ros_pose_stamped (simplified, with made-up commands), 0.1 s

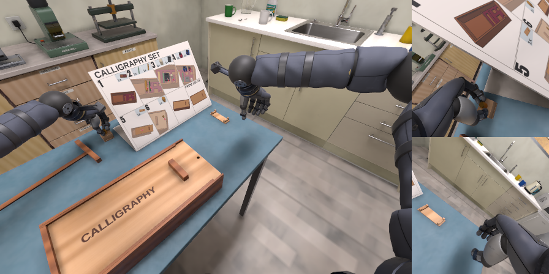R 600 -260 133, 0 0 -100, 60 -80 0, 31, tips 15 24 124, 21 69 126, 4 70 126, -13 70 121, -28 71 109. L 714 284 43, 0 1 -100, -99 15 0, 16, tips 15 -31 125, 24 -61 126, 7 -62 125, -10 -41 66, -21 -39 59. Base. Head -11 45. Camera 130 -15 522, 69 -13 -71, -19 -98 0
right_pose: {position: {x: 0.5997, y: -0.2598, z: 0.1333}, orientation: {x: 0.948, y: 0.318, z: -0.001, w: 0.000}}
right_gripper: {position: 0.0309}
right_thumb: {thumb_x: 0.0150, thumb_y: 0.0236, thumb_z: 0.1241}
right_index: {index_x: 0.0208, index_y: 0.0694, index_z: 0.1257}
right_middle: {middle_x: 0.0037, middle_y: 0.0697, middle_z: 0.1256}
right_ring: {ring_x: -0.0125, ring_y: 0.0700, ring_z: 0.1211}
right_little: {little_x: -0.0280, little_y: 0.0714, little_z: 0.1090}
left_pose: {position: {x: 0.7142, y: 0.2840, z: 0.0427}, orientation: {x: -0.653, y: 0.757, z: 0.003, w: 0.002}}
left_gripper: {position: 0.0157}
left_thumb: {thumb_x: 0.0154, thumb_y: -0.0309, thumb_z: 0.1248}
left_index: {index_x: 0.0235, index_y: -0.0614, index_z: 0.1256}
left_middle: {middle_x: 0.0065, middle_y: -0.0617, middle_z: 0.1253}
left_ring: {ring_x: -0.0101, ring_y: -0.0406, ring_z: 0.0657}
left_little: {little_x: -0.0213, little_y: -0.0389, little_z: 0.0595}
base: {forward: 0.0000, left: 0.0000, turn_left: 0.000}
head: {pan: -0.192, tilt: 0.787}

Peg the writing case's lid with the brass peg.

right_gripper: {position: 0.0308}
right_thumb: {thumb_x: 0.0148, thumb_y: 0.0237, thumb_z: 0.1241}
right_index: {index_x: 0.0208, index_y: 0.0693, index_z: 0.1257}
right_little: {little_x: -0.0280, little_y: 0.0715, little_z: 0.1090}
left_pose: {position: {x: 0.7142, y: 0.2839, z: 0.0429}, orientation: {x: -0.653, y: 0.757, z: 0.003, w: 0.002}}
left_gripper: {position: 0.0081}
left_thumb: {thumb_x: 0.0154, thumb_y: -0.0362, thumb_z: 0.1238}
left_index: {index_x: 0.0234, index_y: -0.0579, index_z: 0.1254}
left_middle: {middle_x: 0.0065, middle_y: -0.0589, middle_z: 0.1247}
left_ring: {ring_x: -0.0102, ring_y: -0.0405, ring_z: 0.0654}
left_little: {little_x: -0.0211, little_y: -0.0390, little_z: 0.0594}
head: {pan: -0.190, tilt: 0.788}
